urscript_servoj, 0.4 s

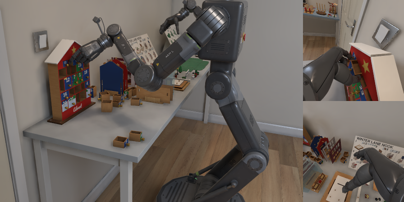R joints 3 61 34 99 90 -89 11, 382 -461 337, 0 50 -86, 100 0 0, 96, tips 15 -12 123, 21 106 124, 4 106 125, -13 107 122, -28 104 102. L joints 41 16 -29 95 -22 -99 122, 611 263 277, 76 0 -64, 2 -100 2, 31, tips 15 -16 125, 15 -80 125, 7 -45 63, -10 -43 56, -22 -42 51. Torso joints 376. Base. Camera -179 1388 587, 32 -88 -35, -94 -35 3
servoj([0.0509, 1.0595, 0.5868, 1.7350, 1.5660, -1.5564, 0.1900]) # right
rq_move(0) # right
set_thumb([0.015, -0.012, 0.123]) # right
set_index([0.021, 0.106, 0.124]) # right
set_middle([0.004, 0.106, 0.125]) # right
set_ring([-0.013, 0.107, 0.122]) # right
set_little([-0.028, 0.104, 0.102]) # right
servoj([0.7078, 0.2717, -0.5011, 1.6580, -0.3913, -1.7293, 2.1252]) # left
rq_move(172) # left
set_thumb([0.015, -0.016, 0.125]) # left
set_index([0.015, -0.080, 0.125]) # left
set_middle([0.007, -0.045, 0.063]) # left
set_ring([-0.010, -0.043, 0.056]) # left
set_little([-0.022, -0.042, 0.051]) # left
set_torso([0.376])
set_base([0.000, 0.000, 0.0000])

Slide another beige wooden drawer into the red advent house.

servoj([0.7007, 0.2727, -0.5015, 1.6683, -0.3966, -1.7317, 2.1259]) # left
rq_move(159) # left
set_thumb([0.015, -0.012, 0.125]) # left
set_index([0.015, -0.084, 0.125]) # left
set_middle([0.007, -0.045, 0.065]) # left
set_ring([-0.010, -0.042, 0.058]) # left
set_little([-0.021, -0.041, 0.052]) # left
set_base([0.000, 0.000, -0.0001])
